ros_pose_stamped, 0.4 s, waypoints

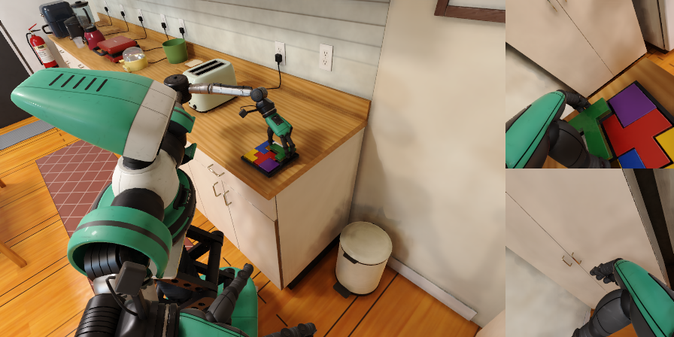R 361 -349 330, 65 68 -36, 69 -72 -12, 96, tips 15 -12 123, 21 106 124, 4 106 125, -13 107 122, -28 104 102. L 391 357 51, 1 0 -100, -67 74 0, 85, tips 15 1 125, 23 -99 126, 6 -99 125, -10 -42 56, -22 -42 51. Base. Camera 380 -525 737, -9 75 -66, 99 2 -11
right_pose: {position: {x: 0.3615, y: -0.3494, z: 0.3295}, orientation: {x: -0.776, y: -0.275, z: -0.506, w: 0.256}}
right_gripper: {position: 0.0960}
right_thumb: {thumb_x: 0.0149, thumb_y: -0.0121, thumb_z: 0.1231}
right_index: {index_x: 0.0211, index_y: 0.1057, index_z: 0.1242}
right_middle: {middle_x: 0.0039, middle_y: 0.1063, middle_z: 0.1253}
right_ring: {ring_x: -0.0125, ring_y: 0.1067, ring_z: 0.1216}
right_little: {little_x: -0.0281, little_y: 0.1044, little_z: 0.1022}
left_pose: {position: {x: 0.3907, y: 0.3567, z: 0.0506}, orientation: {x: -0.361, y: 0.933, z: 0.001, w: 0.004}}
left_gripper: {position: 0.0846}
left_thumb: {thumb_x: 0.0153, thumb_y: 0.0008, thumb_z: 0.1248}
left_index: {index_x: 0.0233, index_y: -0.0987, index_z: 0.1255}
left_middle: {middle_x: 0.0063, middle_y: -0.0988, middle_z: 0.1254}
left_ring: {ring_x: -0.0099, ring_y: -0.0420, ring_z: 0.0562}
left_little: {little_x: -0.0218, little_y: -0.0421, little_z: 0.0510}
base: {forward: 0.0000, left: 0.0000, turn_left: 0.000}

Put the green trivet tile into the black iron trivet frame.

right_pose: {position: {x: 0.3622, y: -0.3498, z: 0.3295}, orientation: {x: -0.776, y: -0.275, z: -0.506, w: 0.256}}
right_thumb: {thumb_x: 0.0149, thumb_y: -0.0120, thumb_z: 0.1231}
left_pose: {position: {x: 0.3900, y: 0.3573, z: 0.0449}, orientation: {x: -0.365, y: 0.931, z: -0.002, w: 0.000}}
left_gripper: {position: 0.0703}
left_thumb: {thumb_x: 0.0153, thumb_y: -0.0137, thumb_z: 0.1257}
left_index: {index_x: 0.0227, index_y: -0.0915, index_z: 0.1268}
left_middle: {middle_x: 0.0063, middle_y: -0.0914, middle_z: 0.1256}
left_ring: {ring_x: -0.0104, ring_y: -0.0415, ring_z: 0.0569}
left_little: {little_x: -0.0215, little_y: -0.0421, little_z: 0.0508}
base: {forward: 0.0002, left: -0.0003, turn_left: -0.001}
